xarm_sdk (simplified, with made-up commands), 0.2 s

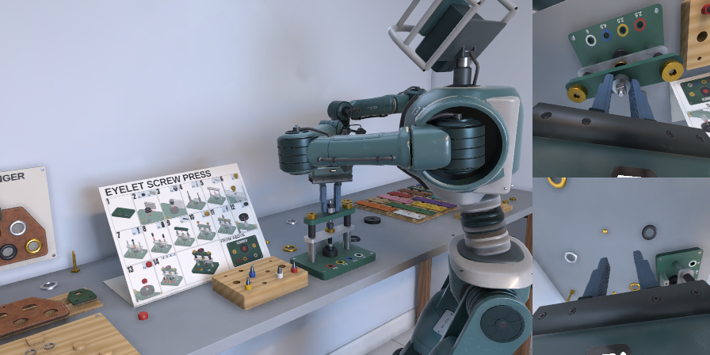R 351 -340 194, -1 -1 -100, -83 55 0, 37. L 342 -85 161, 0 0 -100, 90 44 0, 25. Base. Camera 134 1192 540, 28 -93 -22, -96 -29 -3
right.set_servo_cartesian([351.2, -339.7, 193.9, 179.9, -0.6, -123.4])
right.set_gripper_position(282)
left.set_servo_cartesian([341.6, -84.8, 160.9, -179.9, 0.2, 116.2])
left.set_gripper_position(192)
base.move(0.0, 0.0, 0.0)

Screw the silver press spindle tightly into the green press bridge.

right.set_servo_cartesian([351.3, -339.9, 193.7, 179.9, -0.6, -123.4])
left.set_servo_cartesian([341.9, -85.1, 160.9, -180.3, -0.1, 89.0])
left.set_gripper_position(0)
base.move(-0.1, 0.0, 0.0)
